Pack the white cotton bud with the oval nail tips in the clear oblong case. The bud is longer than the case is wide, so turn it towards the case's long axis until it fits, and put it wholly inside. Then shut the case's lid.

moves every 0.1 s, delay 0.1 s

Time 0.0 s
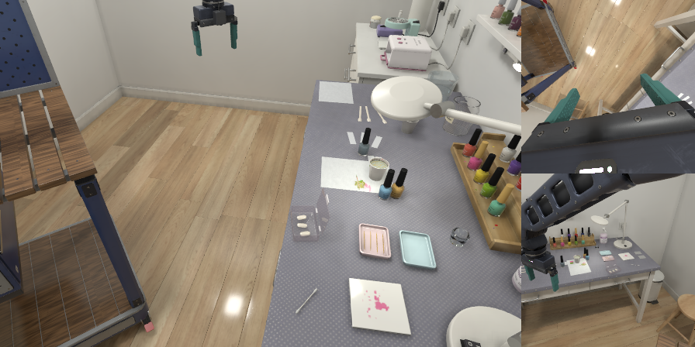C539 R465590514500600500584500554110e366479459

hold
R502501494500501500500
R505503485500503500494
R510506471500506500500
R514508460500509500488
R517510449500511500500
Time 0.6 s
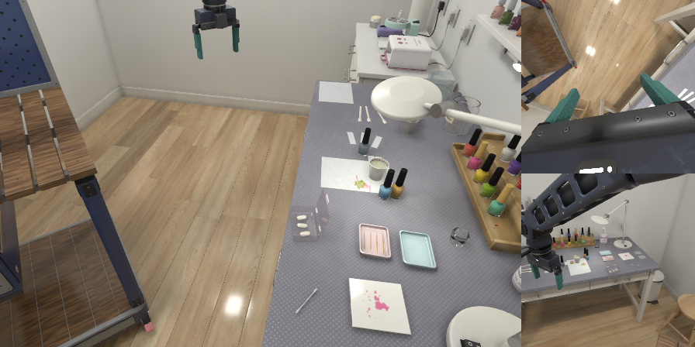C539 R467592508500600500586500550104e366479457

R520511442500513500496
R521513438500513500500
R522514436500514500494
R522513436500514500500
R521513436500514500495
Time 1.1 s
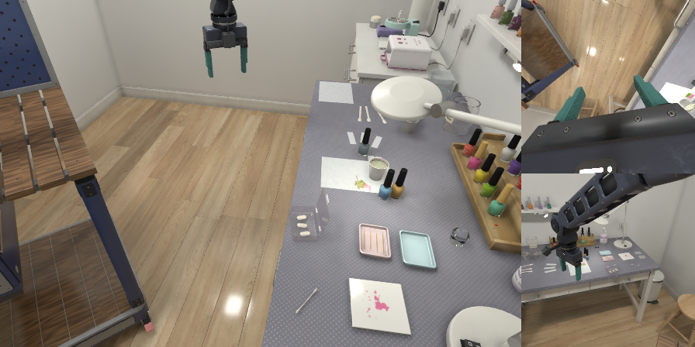C539 R476597482500600500595500532088e371478449

R521513436500514500500
R522513436500514500495
R522513436500514500500
R522513437499513500495
R521513436499513500500
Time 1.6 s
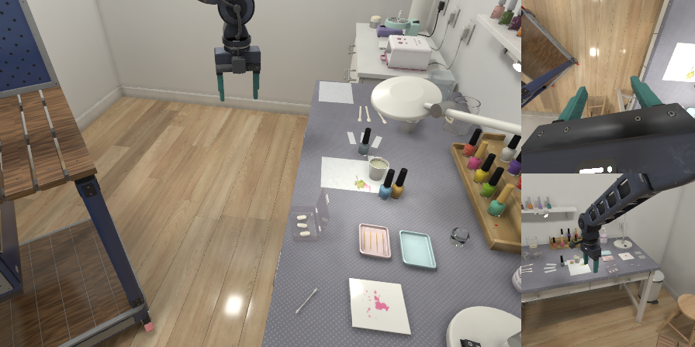C539 R486603454500600501599500512073e377481440

R522513436500514500495
R522513436500514500500e520514482
R522514436500514500495
R521513437500514500500
R521513436500514500495
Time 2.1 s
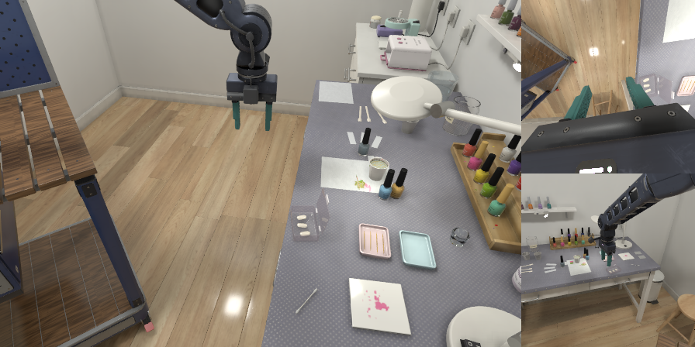C539 R495609425500600500600500491063e386487431

R522513436500514500500
R522513437500513500495
R522513436499513499500
R522513436499514499495
R522513436500514500500
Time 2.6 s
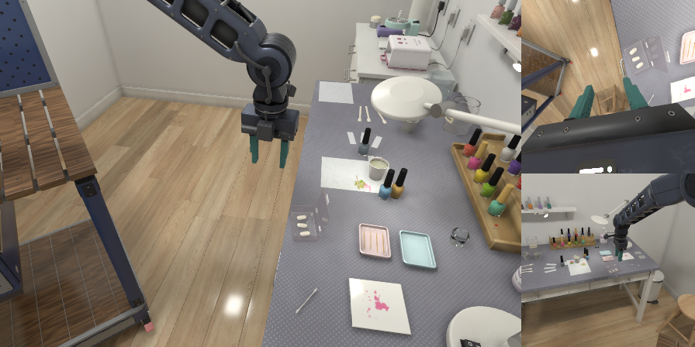C539 R505614397500600500595500470048e396495420

R521514437500514500495
R521514437500513500500
R521514437500513499495
R521517438500513500500
R520519440500513500496
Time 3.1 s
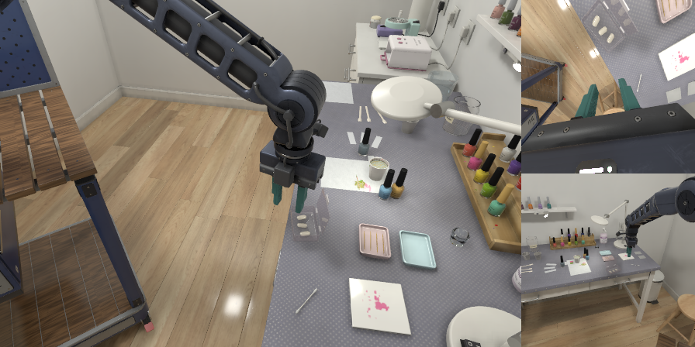C539 R514621369500600500587500451038e406508407

R519525444500513500500
R518529447499512499500
R515536455499510499500
R512541464500507500500
R508541475500505500500
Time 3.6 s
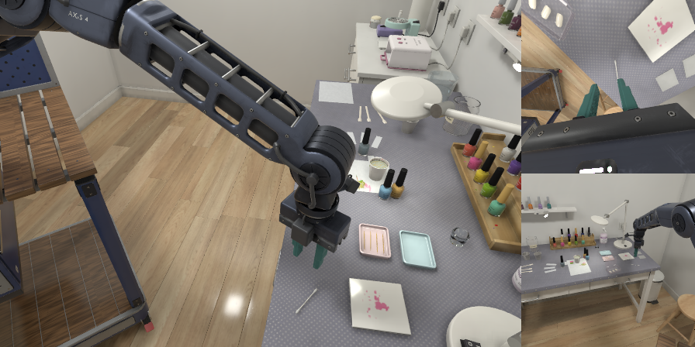C539 R522633346500600500577500436034e415526393

R505536485
R503524494
R501513498
hold
hold
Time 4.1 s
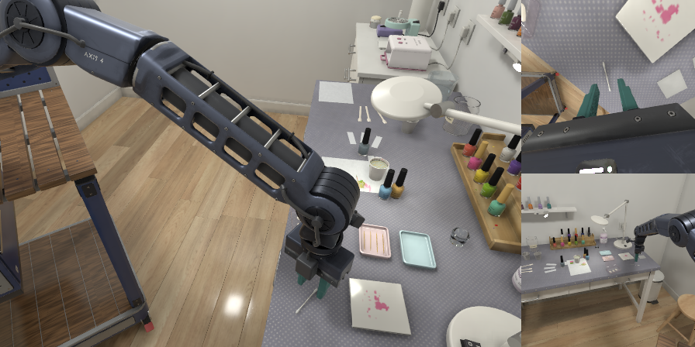C539 R524645341500600500575500434034e419538388

hold
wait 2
R499507500500501500496
R498515500
R497524499
R497526499
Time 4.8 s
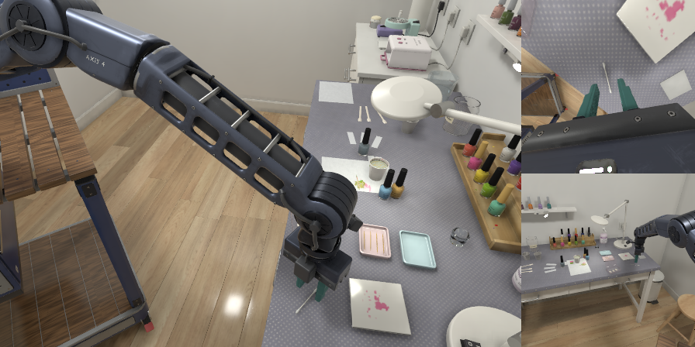C539 R523649341500600500574500433034e419538388

R498524499500500500496
R499518500
R500510500500500500496
hold
R500501501500500500496
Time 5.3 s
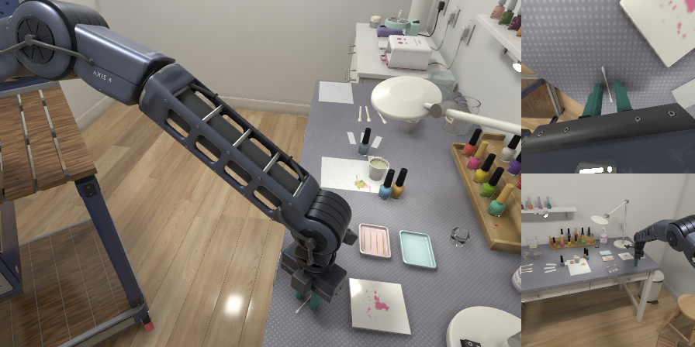C539 R523657341500600500574500433022e421543387

hold
R500500500500500500496
hold
R500500500500500500496
hold
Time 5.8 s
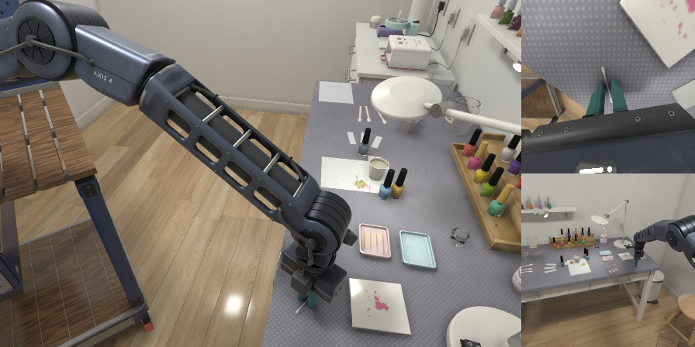C539 R523657341500600500574500433009e421543387

R500500500500500500497
hold
R500499500500500500497
hold
hold
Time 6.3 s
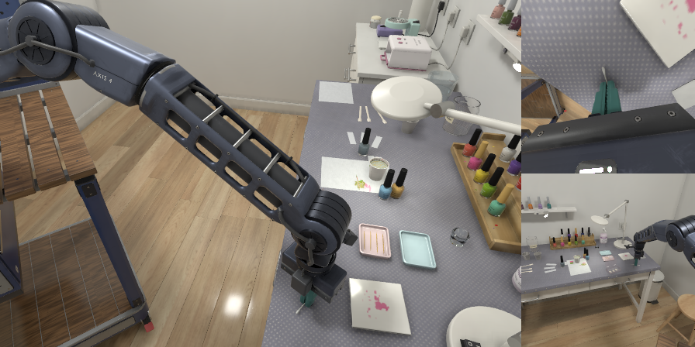C539 R523657341500600500574500433001e421543387

R500500500
R500499500
R500491500500497499506
R500480501499494498500
R500469508499488497500
R500465518499483496500
R501473534498480496500e490465521
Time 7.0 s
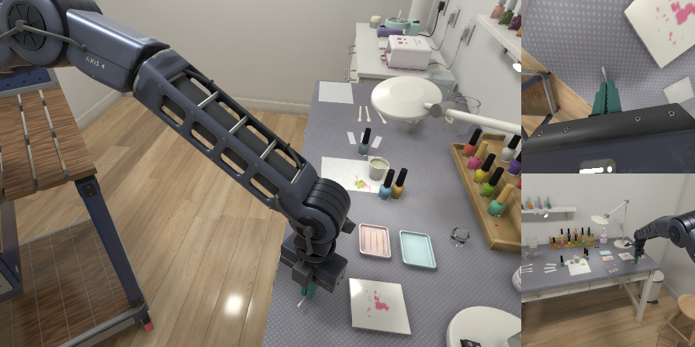C539 R523650342502600499580498440001e419538388

R501484547498479495500e491469528
R502495557498479495500
R501500559498479495500
R502503561498480496500
R502503561498480496500
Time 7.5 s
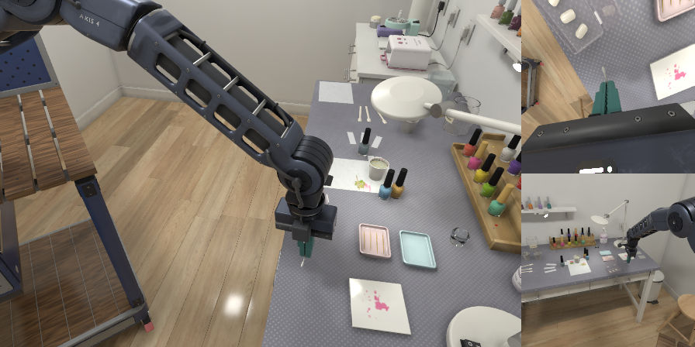C539 R524645364510599498594490469001e415525399

R502503560499481496500
R501502556499481496500
R501502547499484496500
R501502536499488497500
R501500521
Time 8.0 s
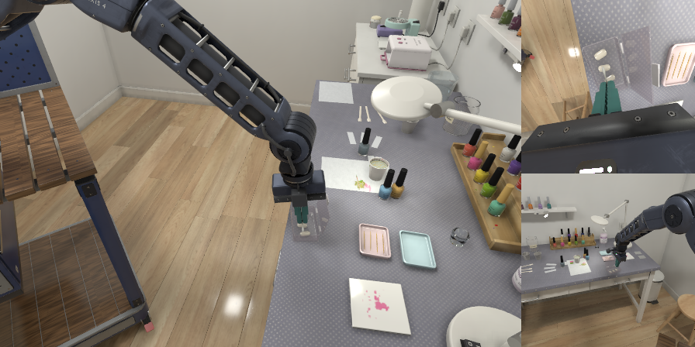C539 R524646388516599500599484496001e413519409

hold
R500500502500499500500
hold
hold
R501506500
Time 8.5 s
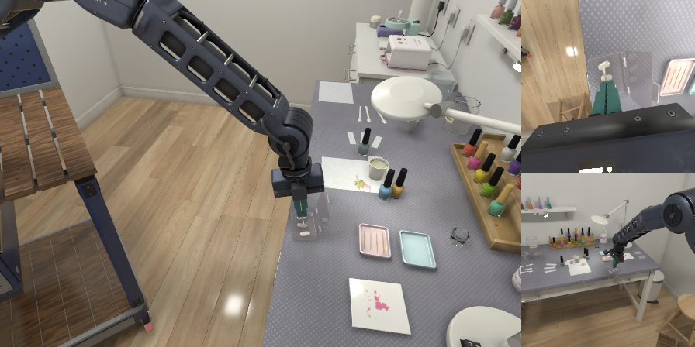C539 R524646392517598500598483500001e412518411

R502511501
R503517501
R503517500
R502516500
R502512500
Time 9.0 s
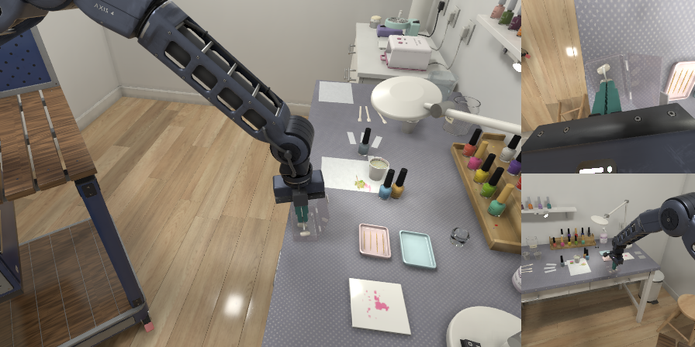C539 R525652392517599500599483500001e414522411

R502507500
R501503500500500500510
R500501500500500500508
hold
hold
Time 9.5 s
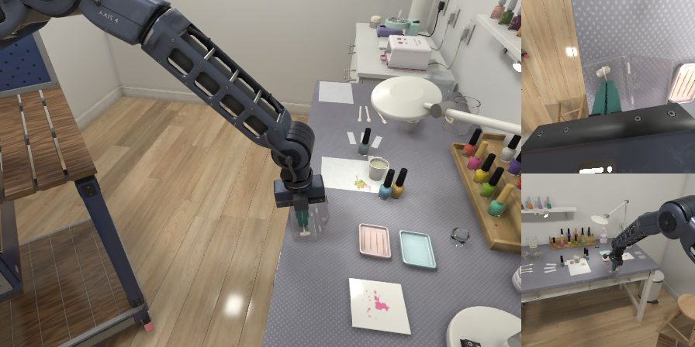C539 R526654392517599500599483500009e415524411

hold
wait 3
R499490500
R499479500
R501463499500500499500
R504452499500500498500
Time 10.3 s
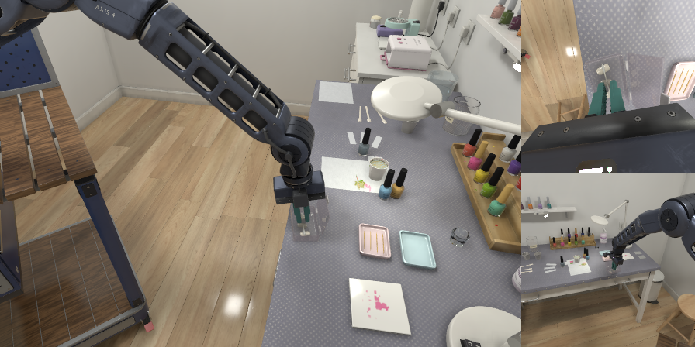C539 R526650392517598500598483500009e414522411

R511445499500500497500
R520446500500500497500
R534460500500500497500
R544477501500500497500
R545499501500500497500
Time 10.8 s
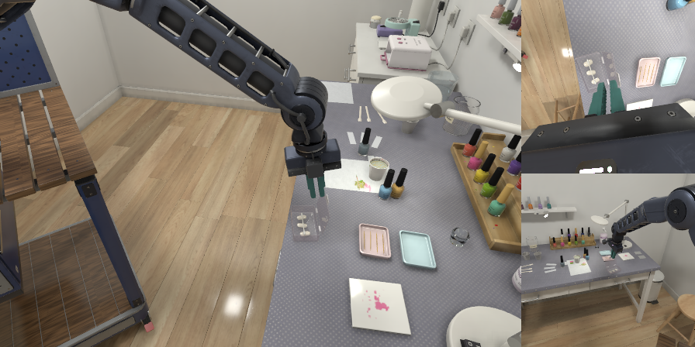C539 R534629391521598500598479500009e410515411

R538513500
R523522500
R510523500
R501516500
hold
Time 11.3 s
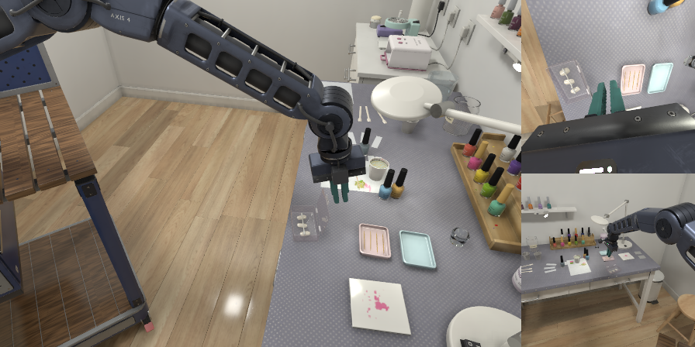C539 R546635392523597500597477500009e418530409

hold
R500500500
hold
R498500500
R491500500
R483500500
R475500500500500502500
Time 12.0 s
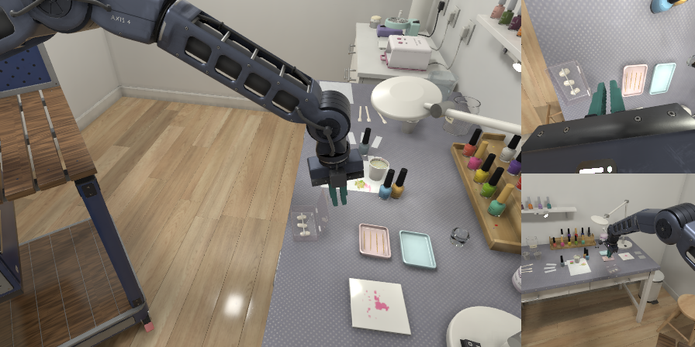C539 R545637392524597500597476500009e418530409

R470501500500500506500
R468504500500500509500
R468510500500500510500
R471516500500500511500
R475520500500500511500
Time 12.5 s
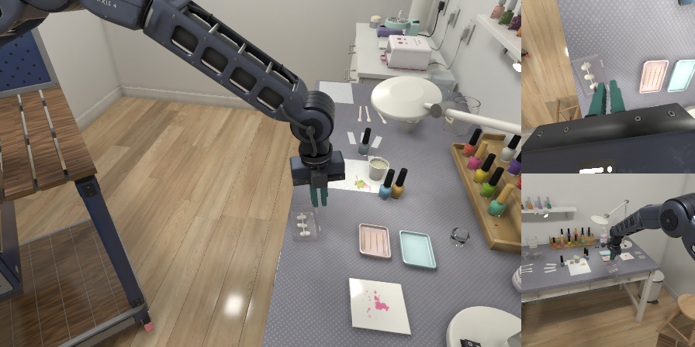C539 R533638392516599500599484500009e414522410

R481523500500500510500
R486522500500500508500
R491521500500500506500
R495519500500500504500
R498516500
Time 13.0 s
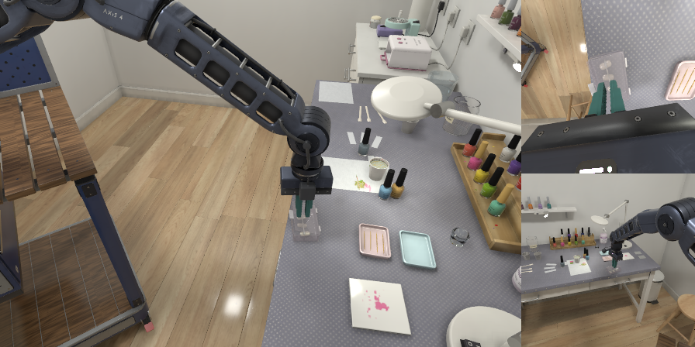C539 R525647391502600500600498500009e416526411

R499513501500500501500
R499512501
hold
hold
R499501500
R499491500500500500523
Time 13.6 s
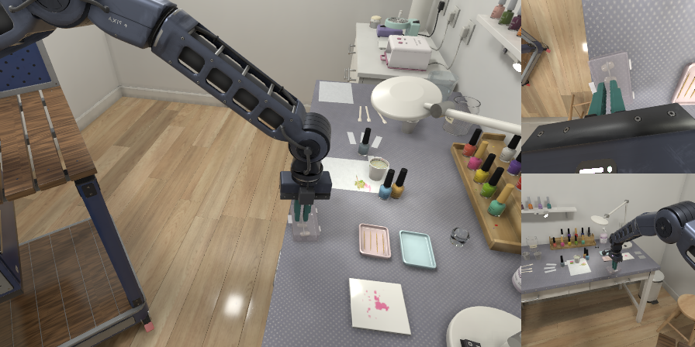C539 R524650391500600500600500500009e417529411

R496474501
R492458501500500500540
R485449502500500500540
R479451501500500500540
R480458502500500500540
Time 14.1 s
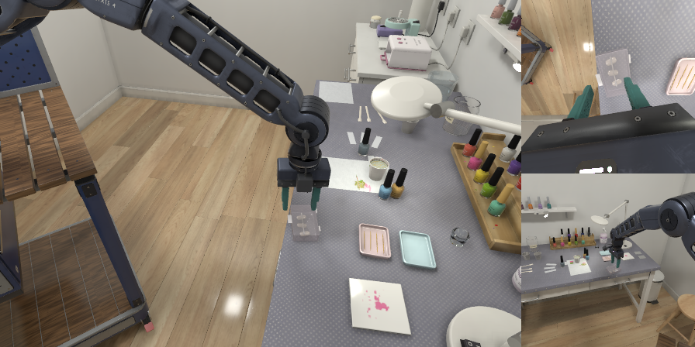C539 R521639392500600500600500500063e413520411

R484469501500500501526
R491483500
hold
hold
R500499500
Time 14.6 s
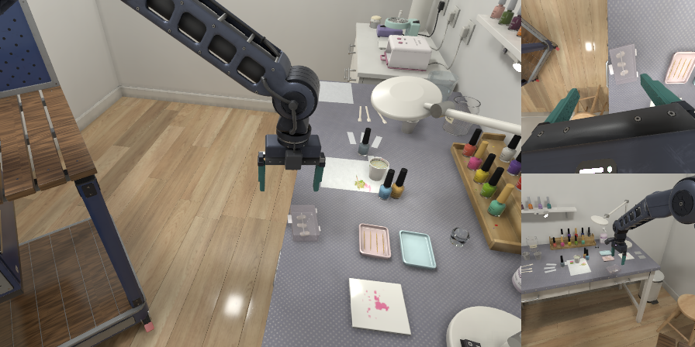C539 R515626392500600500600500500110e407509412

hold
hold
hold
hold
hold
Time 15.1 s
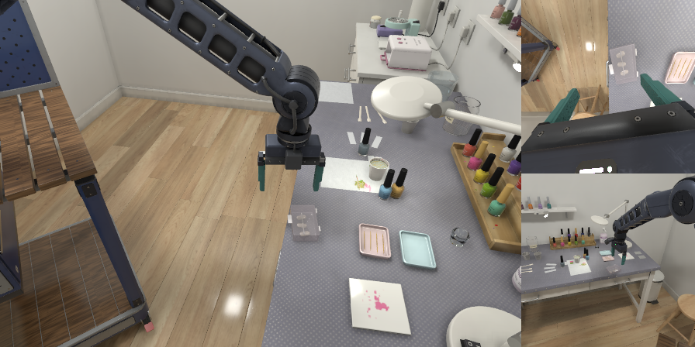C539 R515626392499600500600501500110e407509412

hold
hold
hold
hold
hold
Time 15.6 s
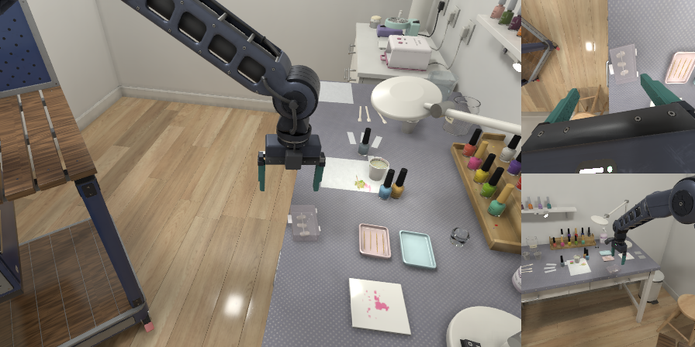C539 R515626392499600500600501500110e407509412

done
